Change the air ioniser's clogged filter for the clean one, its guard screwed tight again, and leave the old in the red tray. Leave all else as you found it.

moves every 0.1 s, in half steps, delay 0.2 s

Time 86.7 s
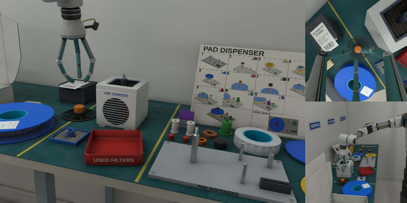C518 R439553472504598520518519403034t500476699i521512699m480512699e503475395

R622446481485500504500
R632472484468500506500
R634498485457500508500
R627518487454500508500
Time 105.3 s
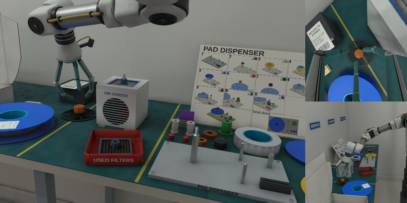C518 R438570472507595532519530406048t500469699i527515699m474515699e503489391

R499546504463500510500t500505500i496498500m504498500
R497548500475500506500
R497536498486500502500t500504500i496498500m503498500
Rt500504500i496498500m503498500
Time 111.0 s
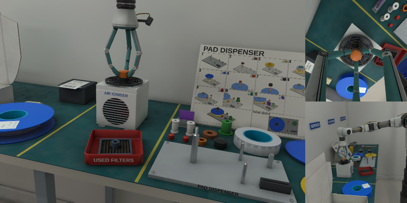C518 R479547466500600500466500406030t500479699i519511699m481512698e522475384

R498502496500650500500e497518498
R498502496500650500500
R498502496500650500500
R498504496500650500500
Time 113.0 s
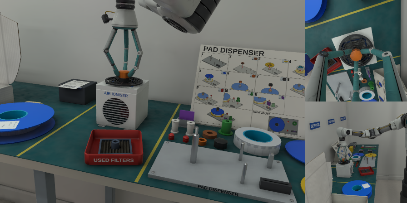C518 R478547466500600500592500539030t500479699i519511699m480511698e515492383

R500502497500644500500
R500502497500606500500
Re491512498
hold
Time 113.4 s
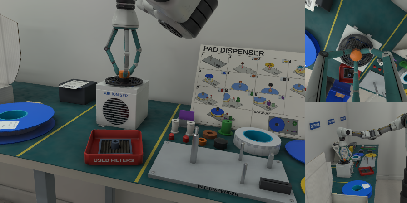C518 R479547466500600501588501453030t500479699i519511699m480511698e512496383

hold
hold
hold
R498500496t500508498i487495497m513492496
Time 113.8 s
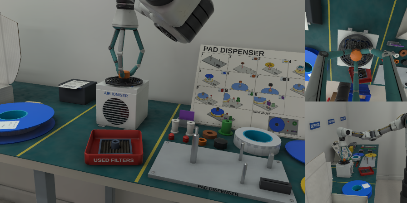C518 R479547466500600501578501438030t500479699i518511699m480511698e512497382

R498498496t500503499i496498499m504497499
R498498496498498499500t500499500i501500500m499500500
R498498496500490500500t500499500i501501500m499501500
R498498496500452500500t500499500i501501500m498501500
R498498496500408500500t500498500i501501500m498501500
R500496497501374498500t500497500i503502500m497502500e523468502
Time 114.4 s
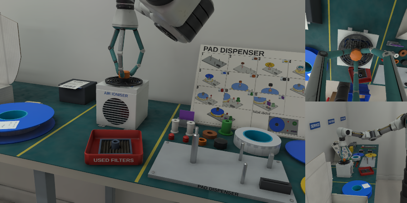C518 R479547466500600500580500440035t500477699i521512699m479512699e512496382

R498496499501360498500t500498500m499501500
R497496498500354500500t500498500m499501500
R497496498498352499500t500498500i501501500
R498498499498350499500i501501500m499501500e518468503
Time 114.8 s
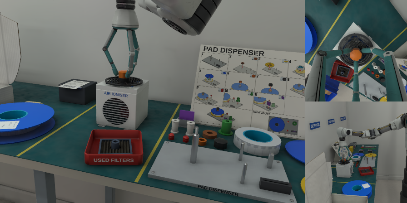C518 R479547466500600501600500501041t500473699i523514699m476513699e515493382

R498496499500350500500
R497498498500350500500i501500500
R498496499500350500500
R497498498500350500500e510472503
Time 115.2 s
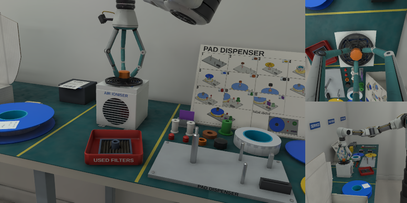C518 R479547466500600500567499574044t500472699i524515699m476514699e518488383

R498496499500350500500
R497498498498350499500
R498498499501350498500
R497498498500350500500
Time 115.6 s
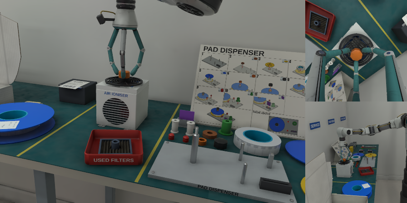C518 R479547465500600500481500598044t500472699i525514699m476514699e520483383

R498498499500350500500e508476503
R498496499498350499500
R498498499501352498500
R497498498501352498500
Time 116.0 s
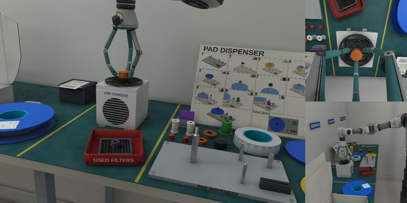C518 R479547466500600500415500553044t500472699i525514699m476514699e521479384

R497498498500350500500t500502500i498499500m501499500
R497496498498350499500t500504500i496498500m503498500e503478502
R497498498498358499500
R498498499501394498500t500504501i496498501m503498501
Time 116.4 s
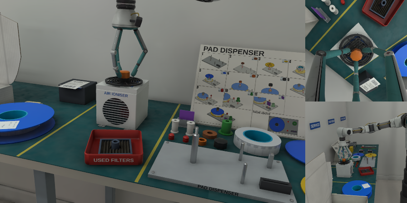C518 R479547465500600501401500484042t500473699i524514699m476514699e522477384

R498498499500438500500t500504500i496498500m503498500
R498498499500472500500t500505500i496498500m499501500
R498496499500488500500t500502499i498498499m502499499
Rt500507498i491493497m511495497
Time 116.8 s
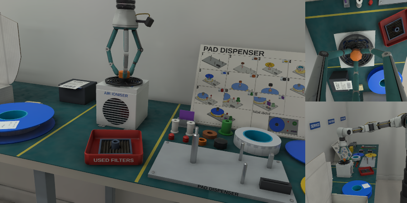C518 R479547465500600500425500434034t500478700i519512700m478512700e523475384

R497496498500502500500t500512496i485489494m517491495
R497498498500542500500m515492496
R497498498500588500500i486489495
R497496498500626500500m514491496e497510500
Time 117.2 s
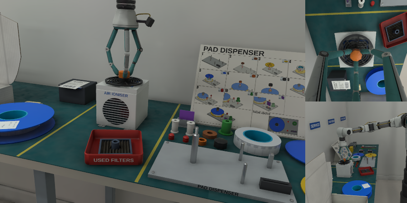C518 R479547465500600500425500434031t500479699i518512699m480512699e523475384

R497496498500644500500t500512497i484490495m513490496
R498496499500648500500i484490494
R498498499500650500500t500513496m514489495
R498498499501652498500i483489494
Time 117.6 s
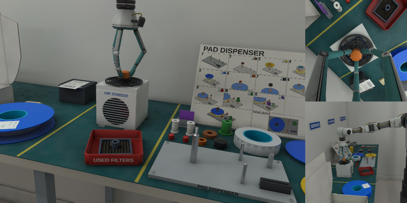C518 R479547465500600500400500493031t500479699i519511699m481512699e522476384

R498498499501652498500m514488495
R498496499500652500500i482488493e494518498
R498498499500652500500t500514496m515487494
R500498497500652500500t500516495i479487492m516486493
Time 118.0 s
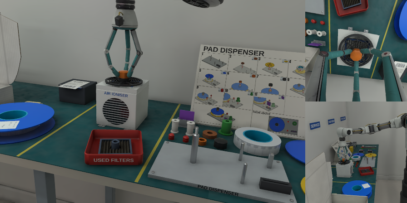C518 R479547466500600500427500568031t500479699i519511699m481512699e521480384

R500496497500652500500m517486493
R500496497500652500500e492522497
R500496497500652500500m516485493
R500496497500652500500
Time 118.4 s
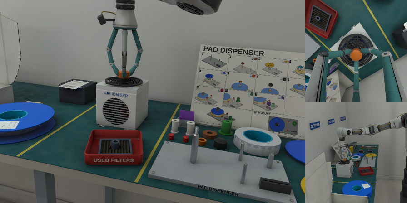C518 R478547466500600500512500599030t500479699i519511699m481512699e520484383

R500498497500652500500
R500496497500652500500e487526498
R500496497501652498500
R500496497501652498500
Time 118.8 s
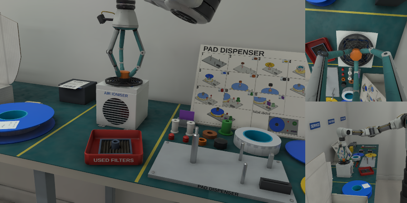C518 R479547466500600500581500558030t500479699i519510699m481511699e518489383

R498496496500652500500
R498498496500652500500e480530497
R498498496500644500500t500513497i484491495m512490496
R498496496500604500500t500504499i495497499m504496499
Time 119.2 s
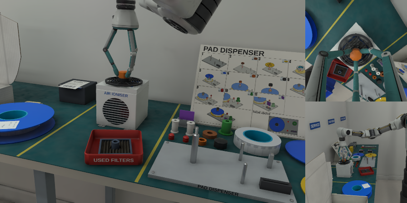C518 R479547466500600500598500479030t500478699i518510699m481511699e515494382

Rt500499500i501500500m500501500
R497498498t500499500i501501500m499501500
R497498498501498498500t500499500i501501500m498501500
R496498499501454498500t500498500i501502500m498501500
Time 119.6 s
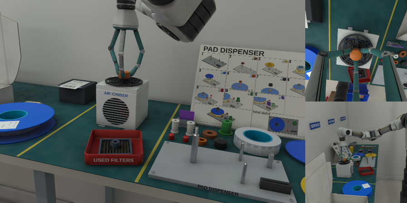C518 R479547465500600500579500439034t500476699i520510700m480512699e513496382

R498498499501408498500t500496500i503502500m496501500
R498496499500374500500m498501500e520468503
R497496498498358499500t500499500i503502500
R497496498498352499500m499501500
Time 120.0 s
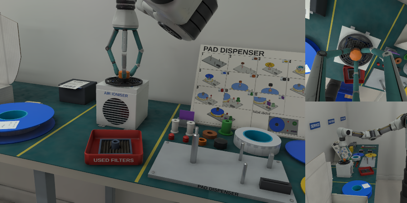C518 R479547466500600501593500463040t500472699i522512700m477513699e514495382

R497498498500350500500t500499500
R498498499500350500500t500499500e520464503
R498498499500350500500
R498496499500350500500
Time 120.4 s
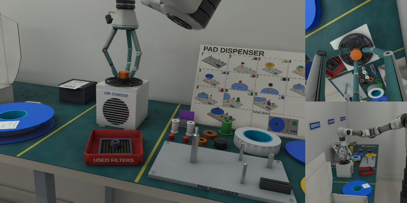C518 R479547465500600500591500542044t500471699i525514700m476514699e517490383

R497498498500350500500
R497498498500348500500
R497498498498348499500
R497498498498348499500e508472503
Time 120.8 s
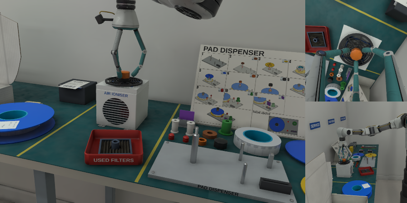C518 R479547466500600501531499595044t500471699i525514700m475514699e519485383

R497496500500350500500
R498496499500350500500
R498498499500350500500
R498498499501350498500
